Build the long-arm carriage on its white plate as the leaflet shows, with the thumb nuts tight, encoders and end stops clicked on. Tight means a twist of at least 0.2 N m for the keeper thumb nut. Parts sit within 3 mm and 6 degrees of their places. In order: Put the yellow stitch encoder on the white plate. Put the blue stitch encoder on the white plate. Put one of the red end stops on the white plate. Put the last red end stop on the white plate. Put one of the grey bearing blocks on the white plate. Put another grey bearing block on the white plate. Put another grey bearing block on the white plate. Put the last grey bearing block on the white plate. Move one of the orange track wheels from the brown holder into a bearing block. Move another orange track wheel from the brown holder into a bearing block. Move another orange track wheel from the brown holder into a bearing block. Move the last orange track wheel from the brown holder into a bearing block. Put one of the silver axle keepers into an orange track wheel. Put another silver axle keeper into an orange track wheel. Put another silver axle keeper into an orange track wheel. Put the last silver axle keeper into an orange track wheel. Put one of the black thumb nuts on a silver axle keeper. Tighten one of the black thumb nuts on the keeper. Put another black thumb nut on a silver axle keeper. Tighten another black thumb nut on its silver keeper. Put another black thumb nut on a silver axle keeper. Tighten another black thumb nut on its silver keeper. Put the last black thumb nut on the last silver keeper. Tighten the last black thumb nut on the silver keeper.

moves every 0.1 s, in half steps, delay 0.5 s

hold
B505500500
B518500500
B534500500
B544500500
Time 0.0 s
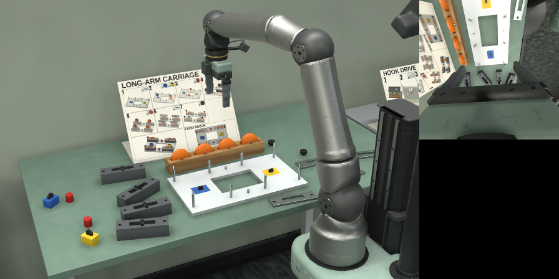C526 R502657640500600500540500408110e559597570

B543500501
B534500501
B519500500
hold
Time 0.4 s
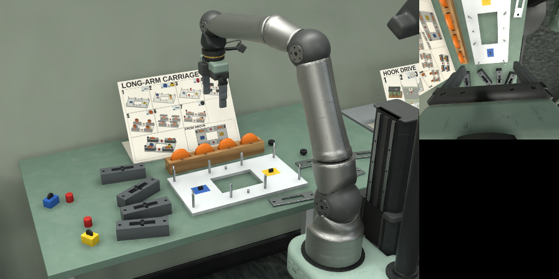C526 R498657638500600500540500408110e557597569

hold
hold
hold
hold
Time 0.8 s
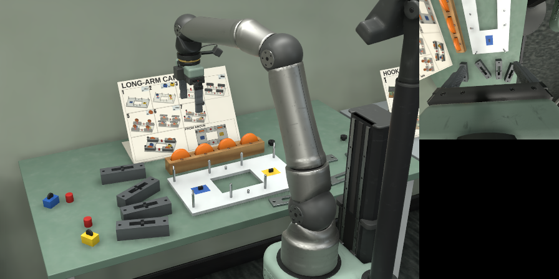C526 R481657631500600500540500409110e540597562

R496500500500498500460
R471502497501486503460
R446508494504472506469
R436516494506466507500
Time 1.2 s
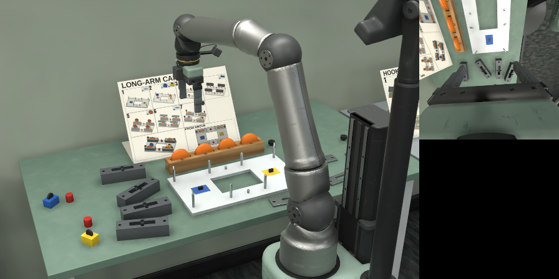C526 R481657631500600500540500408110e539597561

R434522493506466507500
R436528494504466506500
R438530495506466507500
R438530495506466507500
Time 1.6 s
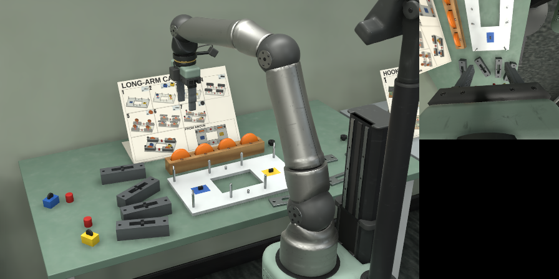C526 R477658631498600501547501412062e538598562

R436530492506466507500
R438532495509466506500
R439534495509466506500
R438532495509466506500
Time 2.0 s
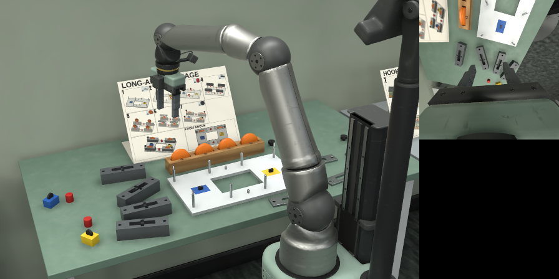C526 R463663629493600504569507428062e533600565

R439532495509466506500
R440532494509466506500
R440534494511466504500
R439534495511466504500
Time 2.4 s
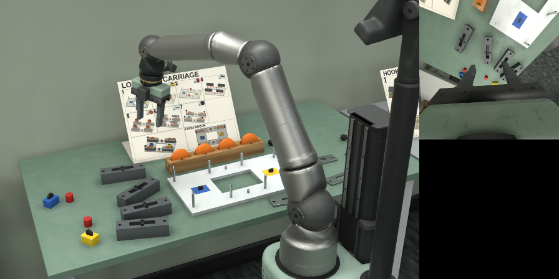C526 R448670628488599507585514449062e527603568

R439534495511468504500
R440536494511468504500
R440534494511466504500
R439534495511468504500
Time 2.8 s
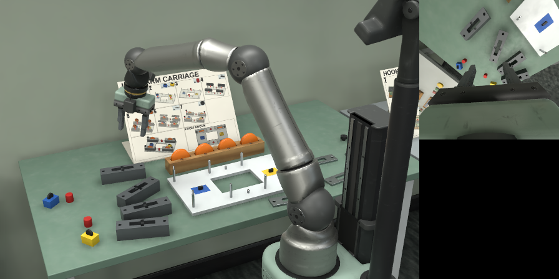C526 R435678627482598509595520475062e521607572

R439536495514468503500
R440536494514468503500
R442534494514468503500
R442536494514468503500
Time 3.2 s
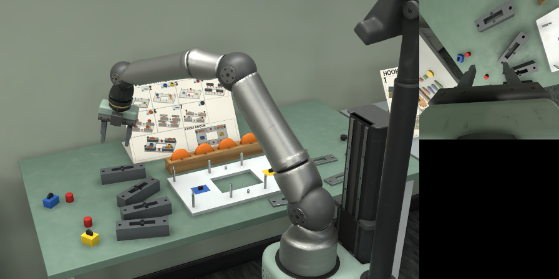C526 R421685625477596512597523502062e514612575

R442536494514468501500
R440536494514468501500
R440536494514468501500
R441536496516468502500
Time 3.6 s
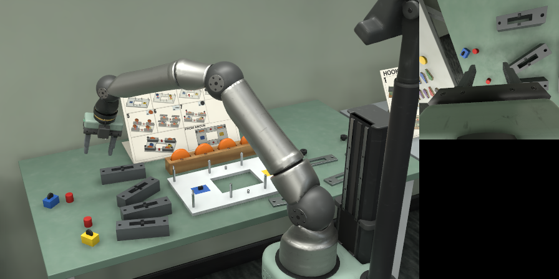C526 R408693624471595515593524528062e506619578

R442536494516470502500
R442538494516470502500
R442538494516468502500
R444538495517470500500
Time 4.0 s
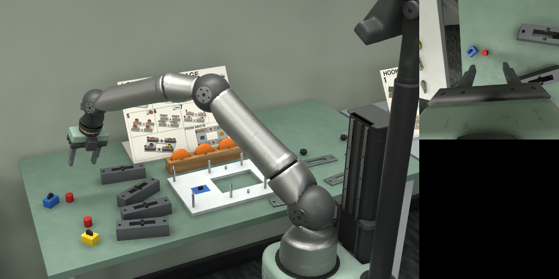C526 R394702622466593517582520553062e498628580

R444538495519470501500
R448540495519472501500
R458536496514476501500
R475522499508486501500
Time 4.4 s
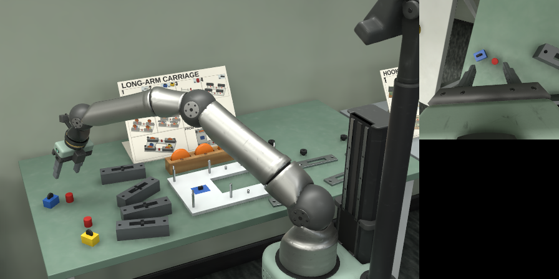C526 R381710621461590519566513574062e489639581

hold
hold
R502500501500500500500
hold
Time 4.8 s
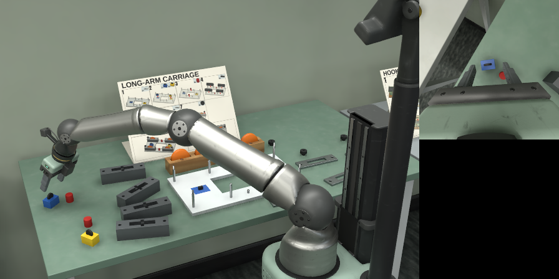C526 R370719620456587522548502588062e481652580

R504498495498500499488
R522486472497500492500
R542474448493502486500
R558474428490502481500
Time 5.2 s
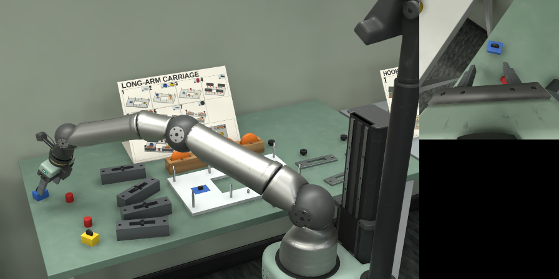C526 R367720620455587522544500590062e479656579

R566488421487502478500
R569494413487502478500
R571498414487502478500
R573502415488502476500
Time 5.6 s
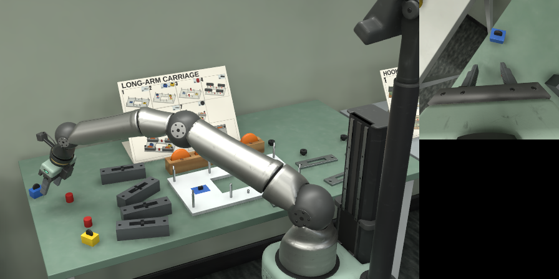C526 R371718616459589521544500590050e480653579

R571506414488502476500
R571512414487502478500e518470488
R567516417487502478500
R557522432489502478500
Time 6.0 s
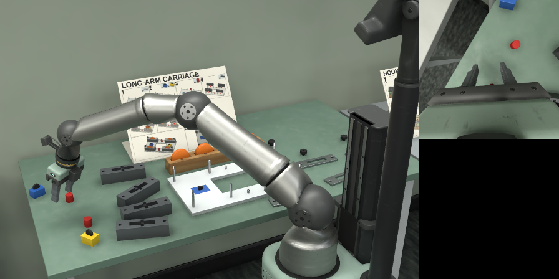C526 R386715598473595513546500589050e486637575

R543528446491502484500
R524518471493502491500
R508504490497500497500
hold
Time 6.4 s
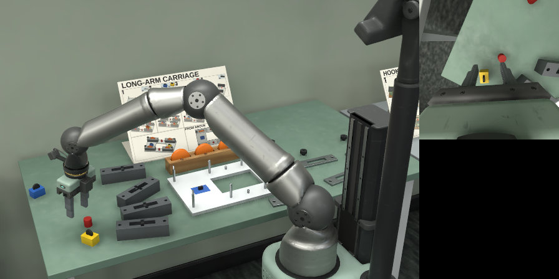C526 R402717579490599505547500588050e492628570

hold
R498522499501502498500
R498542499501504498500
R498550499
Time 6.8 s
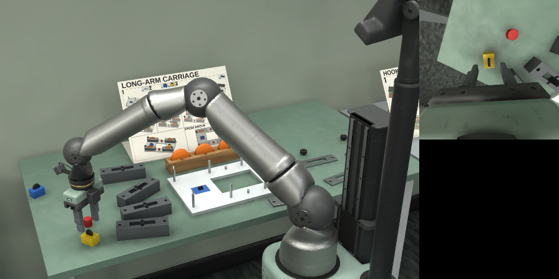C526 R409721570499600500549500587050e492626569

R500544500
R500534500
R500524500
R500514500
R500508500
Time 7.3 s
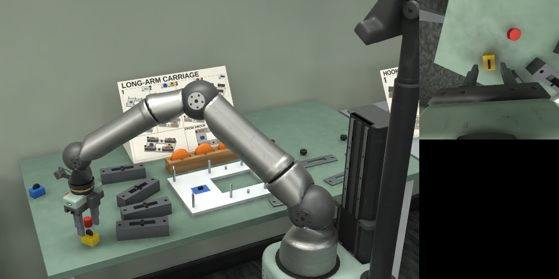C526 R409726570500600500549500587050e490628569

hold
hold
R500500500500500500460
R500500500500500500460
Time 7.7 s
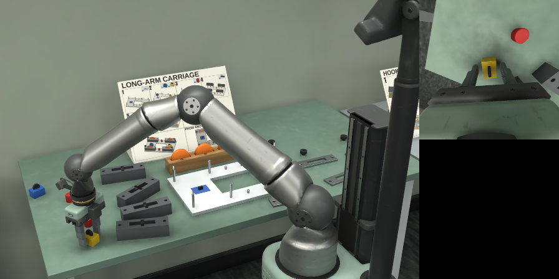C526 R409734570500600500550500587050e488632569

R500500500500500500461
hold
hold
hold
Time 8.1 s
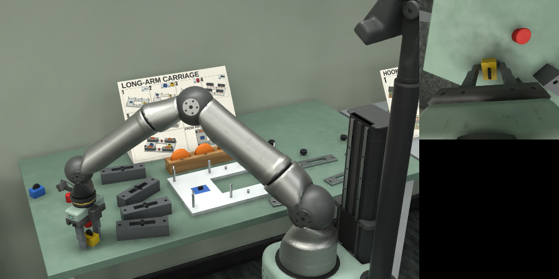C526 R409735570500600500550500587050e488632570

R512468509500510500500
R528436517500520500500
R550432531499528502500
R567448544500534500500
R577460550498538499500
R579470551498538499500
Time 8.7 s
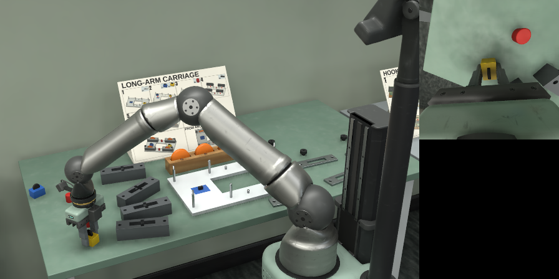C526 R409734570501600500551500586029e488632570

R582476554501536498500
R582480554501536498500
R583482552500538500500
R584486555500538500500
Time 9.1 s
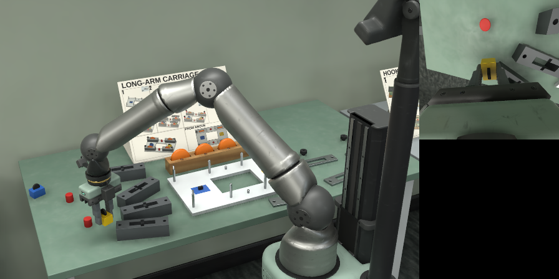C526 R422721578499600500569500572029e499620570

R584488553499536497500
R582490554499536497500
R584492555500536500500
R584494553500536500500
